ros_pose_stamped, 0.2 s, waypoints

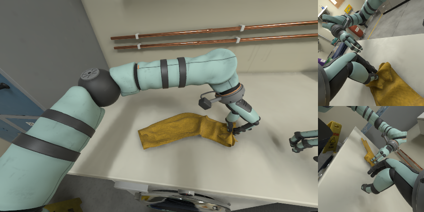R 442 -274 47, 7 24 -97, 29 92 25, 32, tips 12 17 104, 18 61 105, 3 62 105. L 488 -133 34, 0 -1 -100, 31 95 -1, 0, tips 13 -28 105, 18 -41 105, 3 -40 106. Base. Head 15 24. Camera 254 23 329, 70 24 -67, 24 -97 -8
right_pose: {position: {x: 0.4423, y: -0.2738, z: 0.0471}, orientation: {x: 0.152, y: 0.980, z: 0.125, w: 0.018}}
right_gripper: {position: 0.0318}
right_thumb: {thumb_x: 0.0123, thumb_y: 0.0169, thumb_z: 0.1044}
right_index: {index_x: 0.0177, index_y: 0.0611, index_z: 0.1053}
right_middle: {middle_x: 0.0034, middle_y: 0.0617, middle_z: 0.1053}
left_pose: {position: {x: 0.4877, y: -0.1332, z: 0.0343}, orientation: {x: 0.156, y: 0.988, z: -0.003, w: 0.001}}
left_gripper: {position: 0.0000}
left_thumb: {thumb_x: 0.0128, thumb_y: -0.0282, thumb_z: 0.1045}
left_index: {index_x: 0.0180, index_y: -0.0408, index_z: 0.1051}
left_middle: {middle_x: 0.0031, middle_y: -0.0403, middle_z: 0.1056}
base: {forward: 0.0000, left: 0.0000, turn_left: 0.000}
head: {pan: 0.260, tilt: 0.419}

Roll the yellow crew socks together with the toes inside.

right_pose: {position: {x: 0.4461, y: -0.2645, z: 0.0439}, orientation: {x: 0.152, y: 0.980, z: 0.126, w: 0.018}}
right_gripper: {position: 0.0316}
right_thumb: {thumb_x: 0.0123, thumb_y: 0.0179, thumb_z: 0.1044}
right_index: {index_x: 0.0177, index_y: 0.0613, index_z: 0.1053}
right_middle: {middle_x: 0.0034, middle_y: 0.0612, middle_z: 0.1046}
left_pose: {position: {x: 0.4893, y: -0.1269, z: 0.0373}, orientation: {x: 0.156, y: 0.986, z: -0.057, w: -0.005}}
left_thumb: {thumb_x: 0.0179, thumb_y: -0.0671, thumb_z: 0.0824}
left_index: {index_x: 0.0140, index_y: -0.0158, index_z: 0.0891}
left_middle: {middle_x: 0.0050, middle_y: -0.0265, middle_z: 0.0970}
base: {forward: 0.0000, left: 0.0003, turn_left: -0.001}
head: {pan: 0.260, tilt: 0.421}
